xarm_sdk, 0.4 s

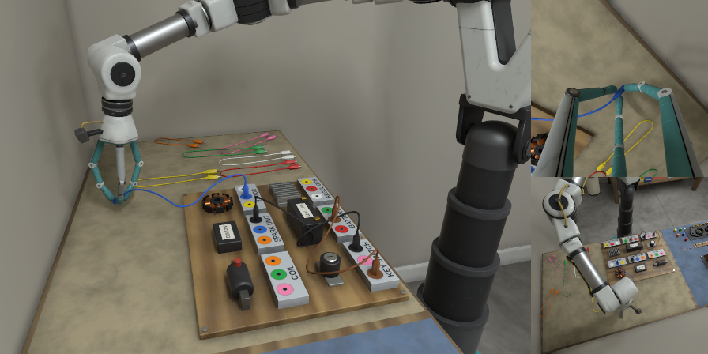R 645 -468 29, 12 -9 -99, -14 -99 7, 15, tips 0 -12 199, 15 8 200, -11 5 200. Base. Camera 785 384 474, -48 -76 -44, -85 53 0
arm.set_servo_cartesian([645.0, -468.3, 29.0, 175.9, -7.4, -7.8])
arm.set_gripper_position(71)
arm.move_thumb(0.0, -12.1, 199.0)
arm.move_index(15.2, 8.3, 200.1)
arm.move_middle(-10.8, 4.9, 200.3)
base.move(0.0, 0.0, 0.0)

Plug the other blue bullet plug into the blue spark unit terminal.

arm.set_servo_cartesian([645.0, -468.1, 29.2, 176.0, -7.3, -7.8])
arm.set_gripper_position(0)
arm.move_thumb(0.0, -8.8, 200.1)
arm.move_index(10.8, 6.3, 199.7)
arm.move_middle(-6.2, 4.9, 198.2)
base.move(0.0, 0.1, 0.0)
